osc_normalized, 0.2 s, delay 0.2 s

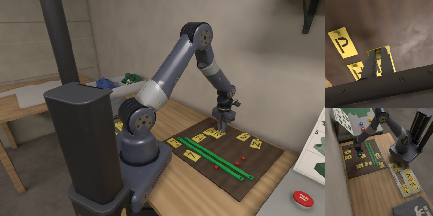R 458 -265 80, 0 -3 -100, -42 -91 2, 11. Base. Camera -420 -342 625, 80 40 -45, 44 -90 -1

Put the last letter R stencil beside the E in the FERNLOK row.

[-0.067, 0.293, 0.004, 0.000, 0.000, 0.000, 0.87, 0.000, 0.000, 0.000]
